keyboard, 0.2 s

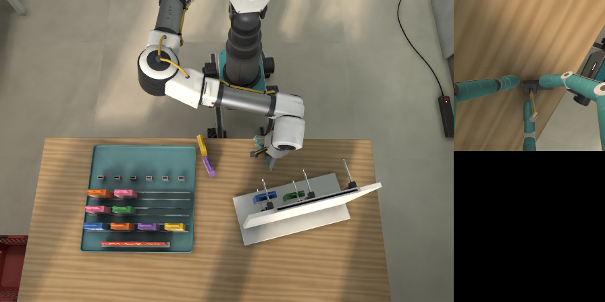R 141 1117 342, -7 99 13, 7 -13 99, 29, tips 0 -21 199, 18 10 200, -18 11 199. Base. Camera 1139, 0 95 30, 100 0 0

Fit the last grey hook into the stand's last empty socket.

> f2 i1 q14 l2
